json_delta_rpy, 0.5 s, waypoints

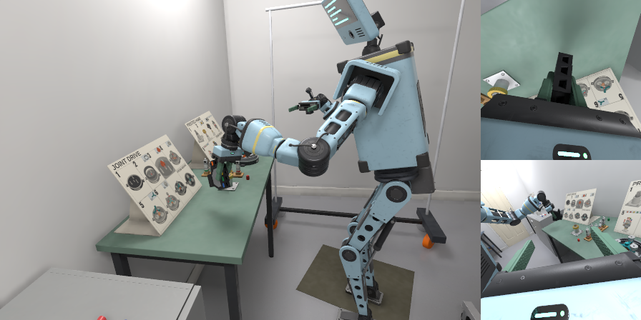R 405 -115 1096, 23 97 -7, 97 -23 -7, 110. L 467 548 950, 25 17 -95, 22 95 23, 27. Base. Camera -137 1327 1354, 52 -79 -33, -85 -53 -7

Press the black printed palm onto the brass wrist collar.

{"right": {"position": {"x": -0.1, "y": -0.2, "z": -0.7}}, "left": {"position": {"x": 17.5, "y": -73.0, "z": 19.7}, "rotation": {"roll": -30.0, "pitch": 11.9, "yaw": 41.6}, "grip": 0.00}}
